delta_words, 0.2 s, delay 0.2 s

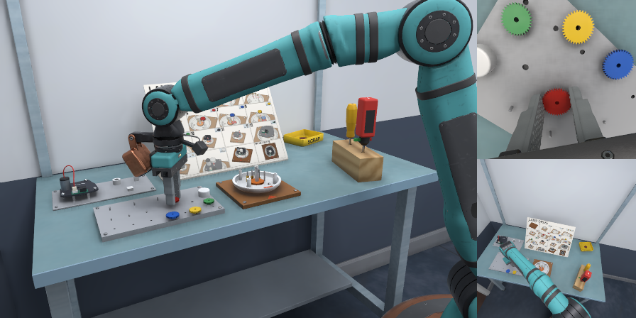R -168 376 849, 0 100 0, -19 0 -98, 28. Base. Camera 410, -1 32 95, 100 3 0

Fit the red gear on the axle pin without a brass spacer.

R right 60 up 41 away 29 close 28
